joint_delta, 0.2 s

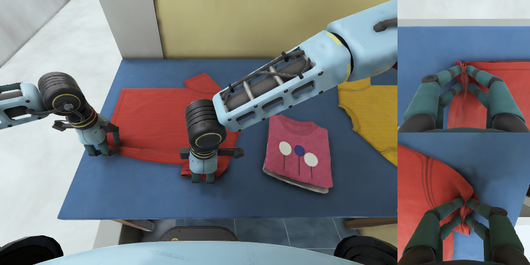R joints 119 12 -120 123 104 -57 -80, 302 -10 16, 0 0 -100, -100 0 0, 4, tips 19 -8 131, 19 11 131, -19 9 131, -19 -11 131. L joints 113 72 -123 127 -91 77 52, 378 275 16, 0 0 -100, 100 0 0, 4, tips 19 10 131, 19 -11 131, -19 -10 131, -19 16 130. Torso joints 591. Base. Head 0 56. Camera 123 1 479, 56 0 -83, 0 -100 0

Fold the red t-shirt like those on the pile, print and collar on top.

R496501497494500500493496t500505500i500496500m500495500r500504500 L496495500491502496495496t500495500i500506500m500505500r500502500 B500500500
